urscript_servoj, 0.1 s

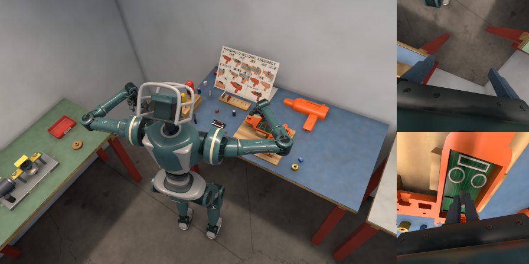R joints 68 71 -76 104 -112 89 -71, 438 -417 68, 6 -23 -97, 97 26 0, 10. L joints 132 97 -124 130 -89 98 -146, 299 386 154, 1 0 -100, 1 100 0, 110. Torso joints 425. Base. Camera -641 -509 1471, 53 29 -80, 33 -94 -12
servoj([1.1892, 1.2338, -1.3326, 1.8218, -1.9552, 1.5595, -1.2433]) # right
rq_move(232) # right
servoj([2.3008, 1.6923, -2.1726, 2.2692, -1.5574, 1.7097, -2.5473]) # left
rq_move(0) # left
set_torso([0.425])
set_base([0.000, 0.000, 0.0000])

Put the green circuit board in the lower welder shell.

servoj([1.1794, 1.2311, -1.3366, 1.8168, -1.9625, 1.5466, -1.2415]) # right
rq_move(254) # right
servoj([2.3006, 1.6911, -2.1730, 2.2690, -1.5572, 1.7091, -2.5466]) # left
set_base([0.000, 0.000, -0.0001])
